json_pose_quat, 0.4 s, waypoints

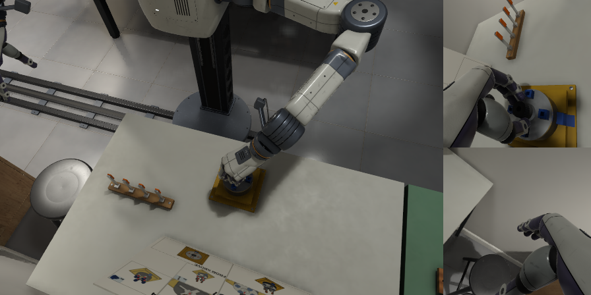R 540 -253 291, 0 0 -100, 100 0 0, 96, tips 15 -12 123, 21 106 124, 4 106 125, -13 107 122, -28 104 102. L 537 337 91, -1 1 -100, -56 83 1, 27, tips 15 -25 124, 24 -67 125, 6 -68 125, -10 -41 65, -21 -40 58. Camera 850 448 834, -44 -21 -87, -32 94 -7
{"right": {"position": [0.540, -0.253, 0.291], "rotation": [0.000, -0.707, -0.707, 0.000], "gripper": 0.096, "thumb": [0.015, -0.012, 0.123], "index": [0.021, 0.106, 0.124], "middle": [0.004, 0.106, 0.125], "ring": [-0.013, 0.107, 0.122], "little": [-0.028, 0.104, 0.102]}, "left": {"position": [0.537, 0.337, 0.091], "rotation": [0.003, 0.291, -0.957, -0.006], "gripper": 0.027, "thumb": [0.015, -0.025, 0.124], "index": [0.024, -0.067, 0.125], "middle": [0.006, -0.068, 0.125], "ring": [-0.010, -0.041, 0.065], "little": [-0.021, -0.040, 0.058]}}

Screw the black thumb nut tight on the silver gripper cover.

{"right": {"position": [0.541, -0.253, 0.290]}, "left": {"position": [0.537, 0.335, 0.092], "rotation": [0.002, 0.554, -0.832, -0.004], "gripper": 0.026, "thumb": [0.014, -0.025, 0.124], "ring": [-0.010, -0.040, 0.066], "little": [-0.021, -0.039, 0.060]}}
